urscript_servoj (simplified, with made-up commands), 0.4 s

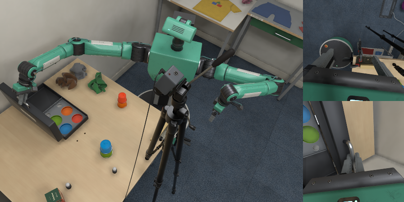R joints 111 73 -95 60 -97 76 -81, 640 -773 279, 47 -20 -86, 80 -33 51, 10. L joints 131 68 -104 125 -63 101 -60, 408 317 291, -1 0 -100, 89 -46 0, 110. Torso joints 472. Base. Camera 1243 -15 1418, -58 -4 -81, -22 97 11
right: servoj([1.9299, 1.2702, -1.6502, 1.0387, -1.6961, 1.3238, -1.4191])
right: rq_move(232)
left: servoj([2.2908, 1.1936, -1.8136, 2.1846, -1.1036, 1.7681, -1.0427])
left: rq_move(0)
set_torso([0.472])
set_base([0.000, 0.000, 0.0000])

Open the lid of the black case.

right: servoj([1.9199, 1.2545, -1.6487, 1.0163, -1.6956, 1.3022, -1.4447])
right: rq_move(241)
left: servoj([2.2905, 1.1944, -1.8138, 2.1846, -1.1041, 1.7680, -1.0434])
set_base([0.000, 0.000, 0.0001])
